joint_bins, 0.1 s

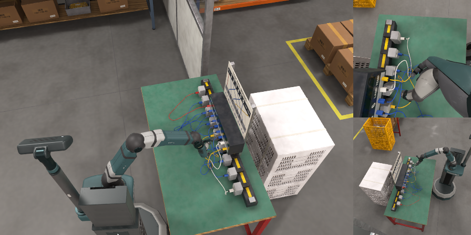R joints 72 26 93 40 133, 271 -589 252, 63 -50 -60, -65 10 -76, 30, tips 15 16 124, 15 78 125, 6 44 74. Torso joints 628. Base. Camera -700 -373 1874, 60 -1 -80, -4 -100 -2

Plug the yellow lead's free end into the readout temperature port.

127 120 136 129 127 79 128 128 128 128 128 128 128 128 128 128 128 128 128
